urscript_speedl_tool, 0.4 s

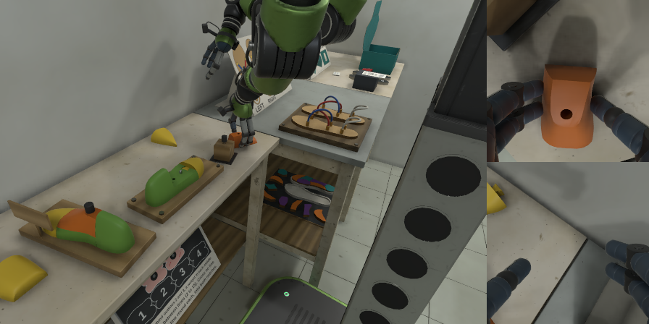R -107 289 1047, -49 86 11, -16 -21 96, 70, tips 0 -44 146, 12 43 147, -12 43 147. L 13 474 887, 0 100 0, -51 0 86, 41, tips 0 29 145, 12 -29 147, -12 -29 146. Base. Camera 1312, 3 54 84, 100 -5 0

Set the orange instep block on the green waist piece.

speedl(in_tool([0.000, 0.000, 0.000, 0.00, 0.00, 0.00]), a=5) # right
rq_move(113) # right
set_thumb([0.000, 0.000, 0.000]) # right
set_index([0.000, 0.000, 0.000]) # right
set_middle([0.000, 0.000, 0.000]) # right
speedl(in_tool([0.004, 0.001, -0.034, 0.00, 0.00, -0.01]), a=5) # left
rq_move(205) # left
set_thumb([0.000, -0.013, -0.006]) # left
set_index([0.000, 0.014, -0.005]) # left
set_middle([0.000, 0.017, -0.005]) # left
set_base([0.000, 0.000, 0.000])
